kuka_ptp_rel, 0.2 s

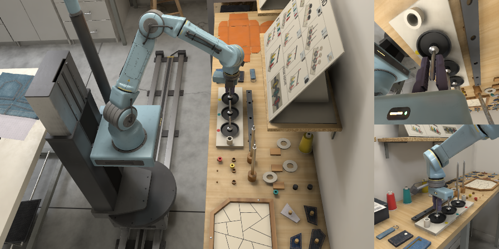R joints -52 34 -55 101 12 73 69, 533 125 75, 0 1 -100, 97 -23 0, 14. Torso joints 405. Base. Camera 535 -960 1169, -13 63 -77, 99 8 -10

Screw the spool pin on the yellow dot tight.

PTP_REL {A1 3.89, A2 -2.48, A3 7.20, A4 -0.22, A5 -4.04, A6 -2.09, A7 -19.04}
GRIP(14.3)
